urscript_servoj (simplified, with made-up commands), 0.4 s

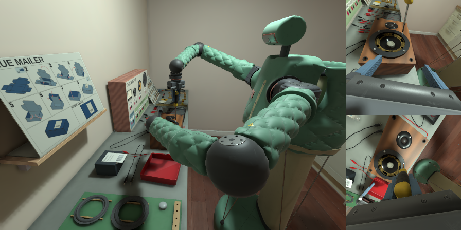R joints 114 39 -107 122 -76 79 -56, 620 -81 1111, 0 0 -100, -70 -71 0, 29. L joints 90 57 -106 116 -40 42 -75, 639 103 984, -18 -83 -53, -98 21 0, 110. Torso joints 691. Base. Camera 495 952 1443, 13 -91 -40, -99 -14 1
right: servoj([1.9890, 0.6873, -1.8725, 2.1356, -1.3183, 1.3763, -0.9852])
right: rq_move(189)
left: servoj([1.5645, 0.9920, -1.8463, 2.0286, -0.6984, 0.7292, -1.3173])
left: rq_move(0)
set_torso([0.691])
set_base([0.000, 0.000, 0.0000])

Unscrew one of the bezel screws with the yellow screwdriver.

right: servoj([2.0550, 0.6720, -1.9460, 2.1381, -1.2924, 1.3211, -0.1072])
right: rq_move(211)
set_base([0.000, 0.000, 0.0005])
